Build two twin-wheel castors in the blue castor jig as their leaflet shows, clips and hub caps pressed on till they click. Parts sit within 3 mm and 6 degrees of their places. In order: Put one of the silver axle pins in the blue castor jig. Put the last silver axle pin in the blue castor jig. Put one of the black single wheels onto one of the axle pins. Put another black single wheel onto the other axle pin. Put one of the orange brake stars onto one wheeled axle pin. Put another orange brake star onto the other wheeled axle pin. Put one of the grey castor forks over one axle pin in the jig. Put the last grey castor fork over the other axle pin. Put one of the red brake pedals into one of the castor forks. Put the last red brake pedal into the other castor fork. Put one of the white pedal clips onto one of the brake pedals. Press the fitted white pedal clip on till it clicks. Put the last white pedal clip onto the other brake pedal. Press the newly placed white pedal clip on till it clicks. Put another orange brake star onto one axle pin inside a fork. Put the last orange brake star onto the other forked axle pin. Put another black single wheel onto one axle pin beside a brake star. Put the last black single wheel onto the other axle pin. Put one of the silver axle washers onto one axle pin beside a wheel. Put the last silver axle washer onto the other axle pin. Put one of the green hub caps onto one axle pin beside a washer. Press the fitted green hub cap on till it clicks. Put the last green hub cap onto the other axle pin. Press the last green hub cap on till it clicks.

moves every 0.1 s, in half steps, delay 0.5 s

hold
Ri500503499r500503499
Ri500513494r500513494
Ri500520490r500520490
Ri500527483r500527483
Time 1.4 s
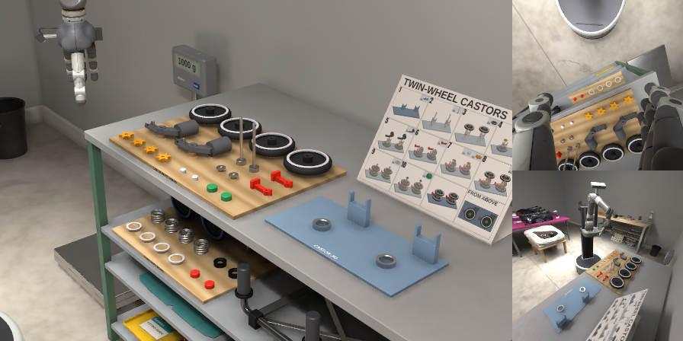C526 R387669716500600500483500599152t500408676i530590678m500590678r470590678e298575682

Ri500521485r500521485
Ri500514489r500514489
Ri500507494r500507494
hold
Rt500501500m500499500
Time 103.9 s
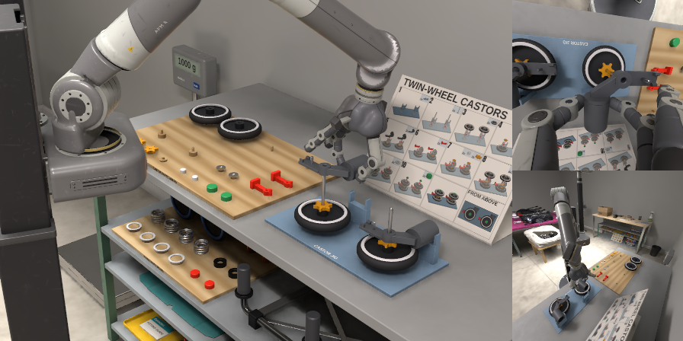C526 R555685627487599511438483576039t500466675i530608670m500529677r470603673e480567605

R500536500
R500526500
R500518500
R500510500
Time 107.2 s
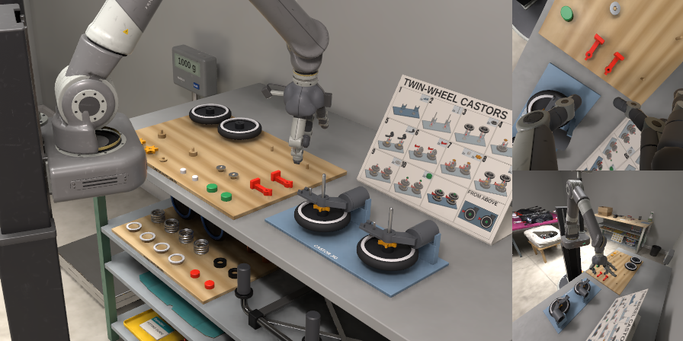C526 R528691667500600508533492594056t500459675i530625657m500538678r470619662e463555629

R475548537498532499500r500503497
R485540523500524500500
R494530509500516500500
R499516502
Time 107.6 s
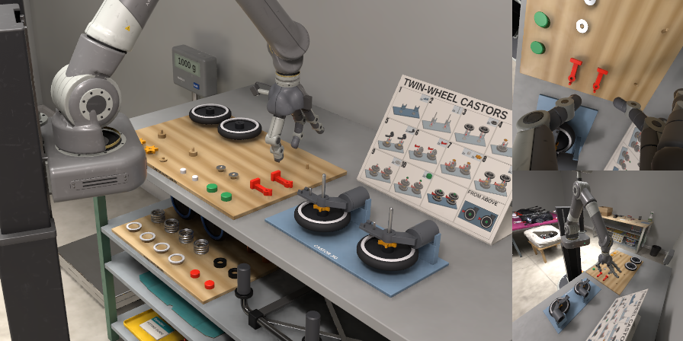C526 R520697680502600506558494581056t500459675i530625657m500538678r470618663e460557640

R500504500500502500500
hold
hold
R501512498t500503500m500496500
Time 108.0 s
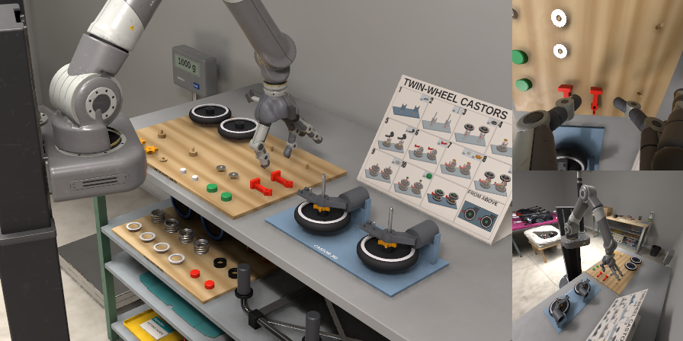C526 R515706687503600503574496567056t500459675i530625657m500538678r470625657e460561651

R501526496t500504500
R501534498m500496500
R500534500t500504500m500496500
R500526500t500504500m500496500
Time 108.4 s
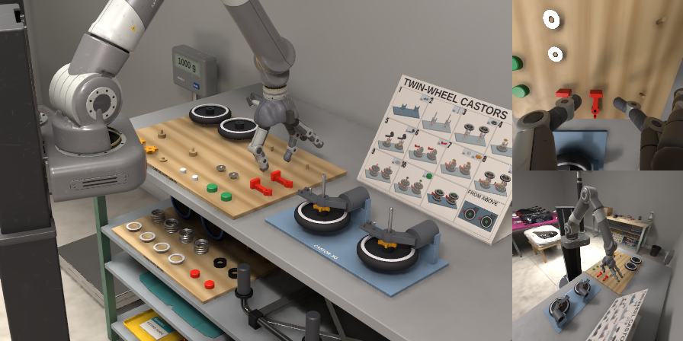C526 R514709688503600503578496563056t500459675i530625657m500538678r470625657e461563652

R500518500t500504500
R500508500t500501500i500499501m500498500r500499501
Rt500505499i500495504m500491498r500495504
Rt500501500i500500501m500498500r500499500
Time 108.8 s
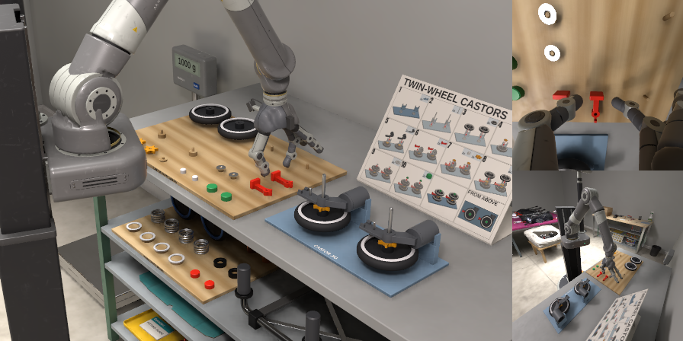C526 R515714687503600503578496563050t500462675i530625657m500535678r470625657e463565653

Rt500506499i500497503m500491498r500497503
Rt500502501i500503498m500499501r500503498
Rt500503501m500498501
Rt500503501m500498502
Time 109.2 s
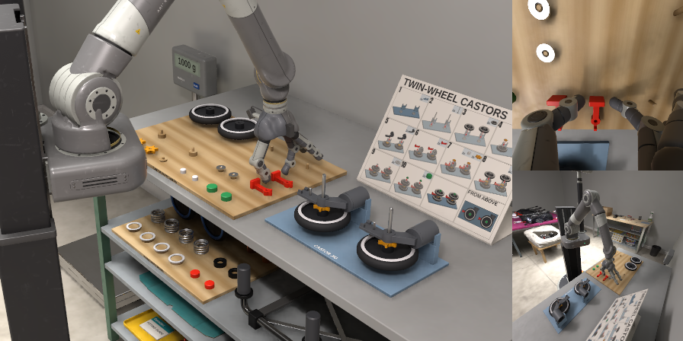C526 R515718688503600503578496563042t500466675i530625657m500531678r470625657e466567655

Rt500504501
Rt500505500m500495500
Rt500505500m500494500
Rt500501499m500498499
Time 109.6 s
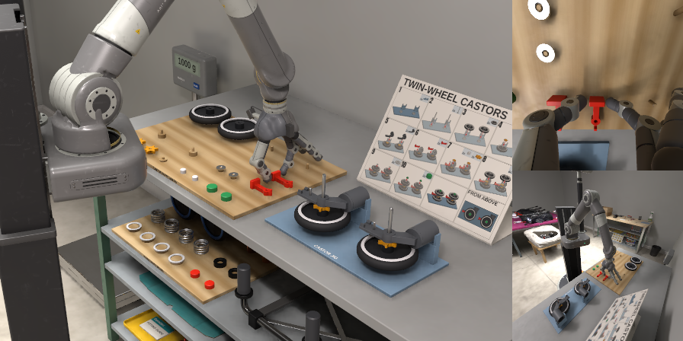C526 R515718688503600503578496563031t500470675i530623659m500524676r470623658e466567655

Rt500506498i500499501m500491497r500498501
Rt500511496i500495504m500483493r500495505
Rt500514495i500491507m500479491r500493506
R500498500i500492506m500480492r500492506
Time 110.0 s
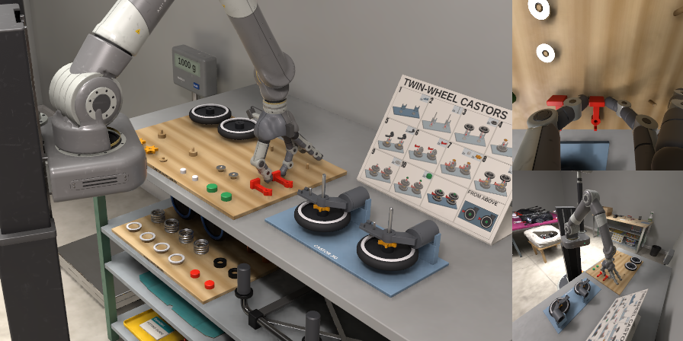C526 R515718688503600503578496563026t500473676i530624658m500522678r470625657e466567655

R501486498i500492506m500480492r500492506
R501470496i500492505r500492506
R508446488i500492505r500492505
R513428475i500492505r500492505
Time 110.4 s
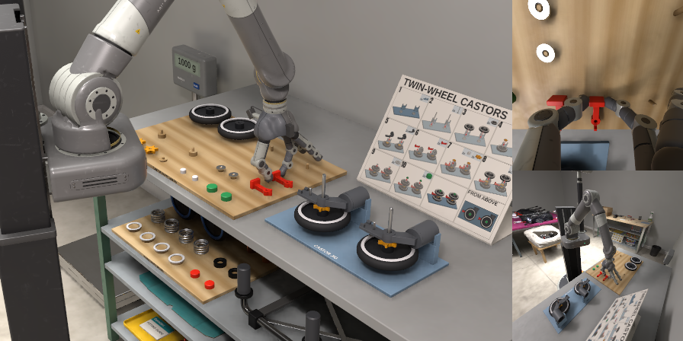C526 R515718688503600503578496563024t500474676i530623658m500521678r470623659e466567655

R525422455i500492505r500492505
R533428439i500492505r500492505
R541438426
R543446418
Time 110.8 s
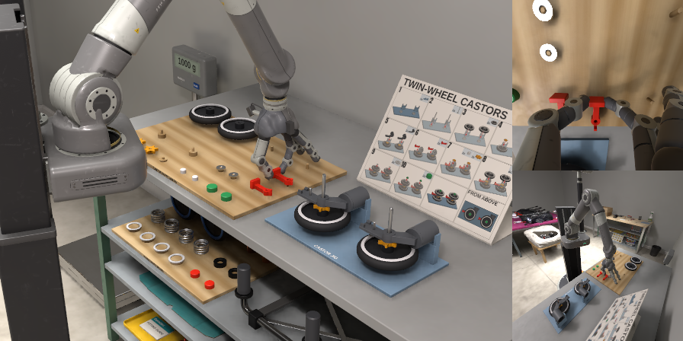C526 R515715687503600503578496563022t500475675i530611667m500520678r470613667e464565654

R546454415
R548460414
R549466412
R547468409
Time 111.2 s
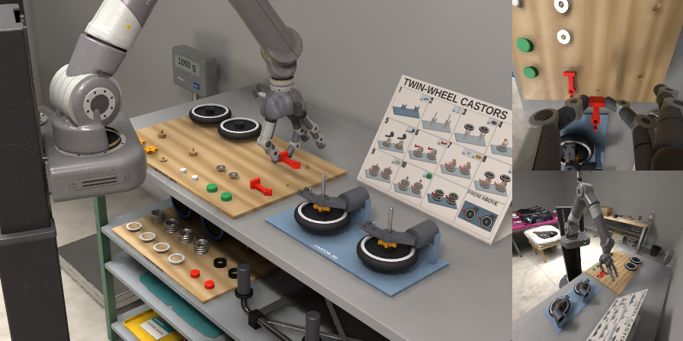C526 R520699678504600503577495563022t500475675i530602673m500520678r470603673e459557643

R548468409
R549470410
R549472410
R549476410
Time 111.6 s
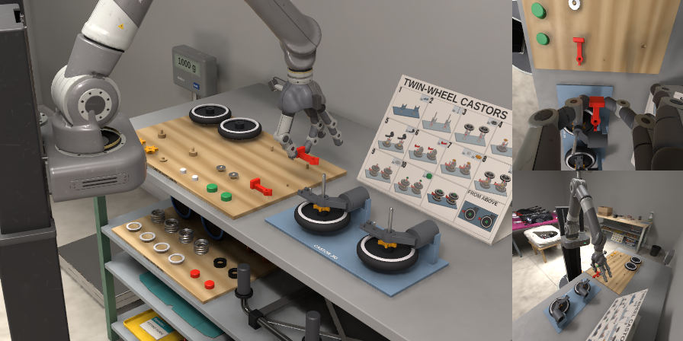C526 R530688660503600503577495563022t500475675i530599675m500520678r470599675e458553633

R550482408
R550492408
R547510411
R542530422
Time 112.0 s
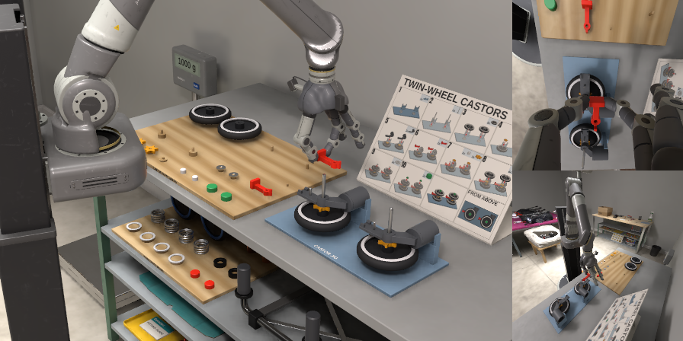C526 R540681639503600503577495563022t500475675i530599675m500520678r470599675e460553625

R528554450
R515572475e540530498
R504566493
R500548500
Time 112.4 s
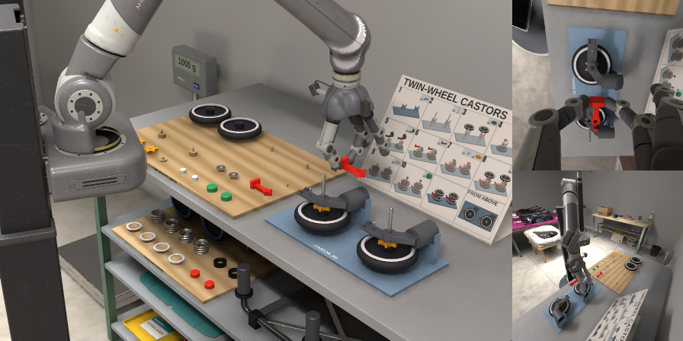C526 R550677622503600503577496563022t500475675i530599675m500520678r470599675e465555618

R498522499
R498506499
hold
hold
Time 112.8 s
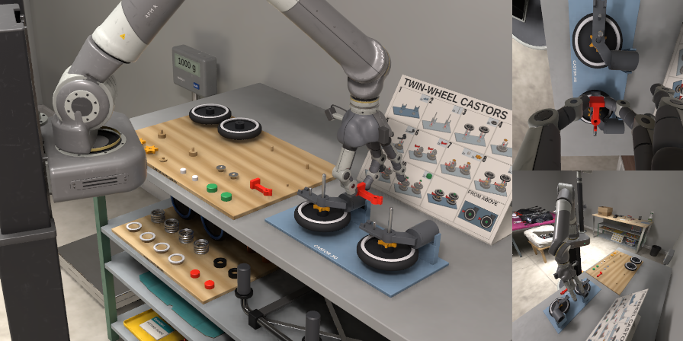C526 R557688607503600503578496563022t500475675i530599675m500520678r470599675e475562614

R501508502
R501516502
R501518502
R500518500502500499500
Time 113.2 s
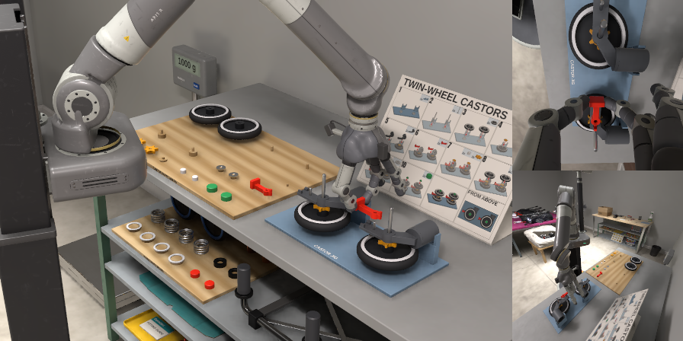C526 R557695607503600503578496563022t500475675i530599675m500520678r470599675e478565615

R500518500
R500518500
R500516500
R500514500
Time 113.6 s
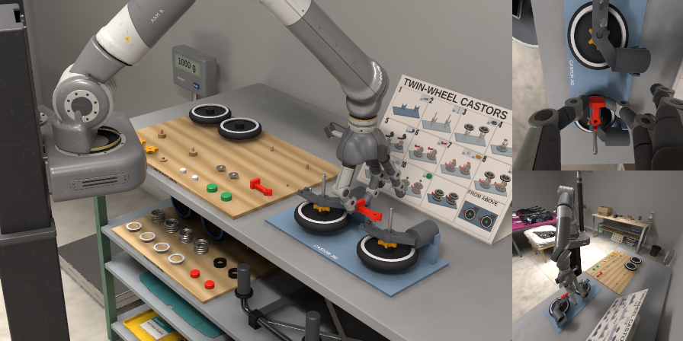C526 R558696607503600503578496563022t500475675i530599675m500520678r470599675e479565615

hold
hold
hold
Rt500510497m500485495
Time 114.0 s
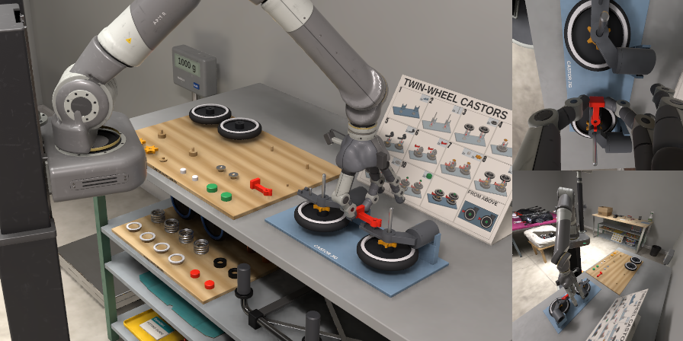C526 R558700607504600504578495563022t500475675i530599675m500520678r470599675e481567614

R500498500t500503499m500495498
Rt500499500m500501500
R498494499t500498500m500502500
R498480499t500497500m500503500
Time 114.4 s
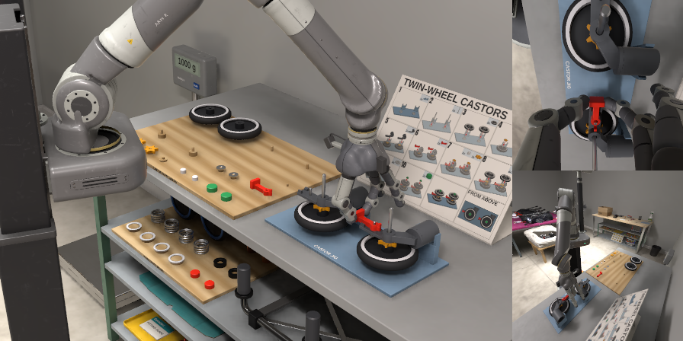C526 R558702607504600504578495563022t500475675i530599675m500520678r470599675e482568614

R500462500t500496500m500503500
R497438503t500493500i500513492m500507500r500512492
R491424512t500496500i500515490r500519488
R472434534i500516490r500519487
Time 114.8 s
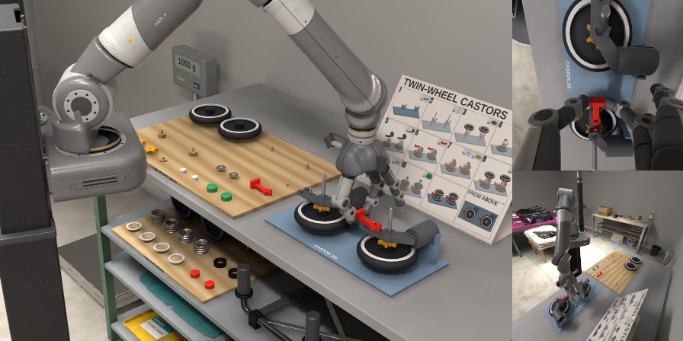C526 R558702607504600504578495563025t500474676i530599675m500522678r470599675e481568614

R453454558i500515489r500513490
R441478573498500501500i500511492
R435498580r500505496
R434514582i500503497r500505496
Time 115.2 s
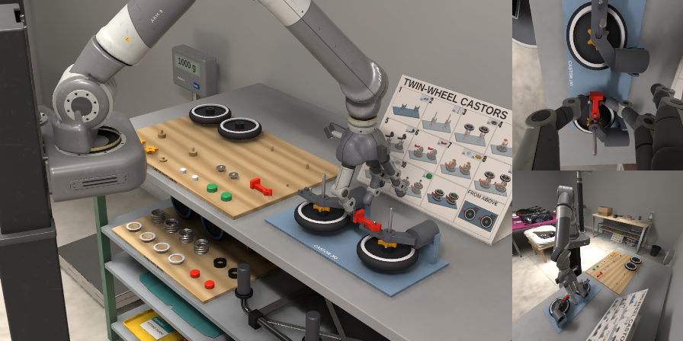C526 R558696607504600504578494563031t500471676i530599675m500525678r470599675e477564614

R434522582r500505496
R435526580r500503497
R435528580i500501499
R435530578
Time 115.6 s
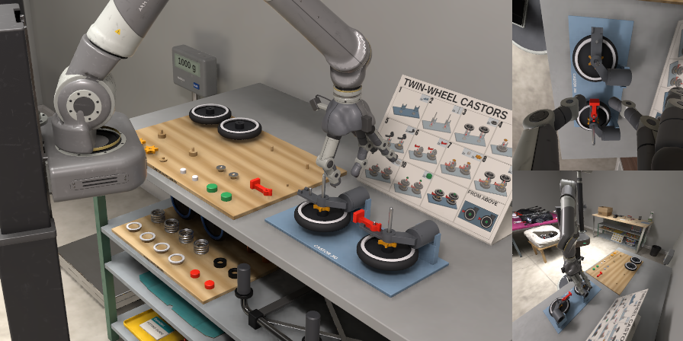C526 R548683618504600503578495563039t500467676i530621660m500530678r470618663e466555618

R435530578
R435530578
R435530580500498500500
R437532578
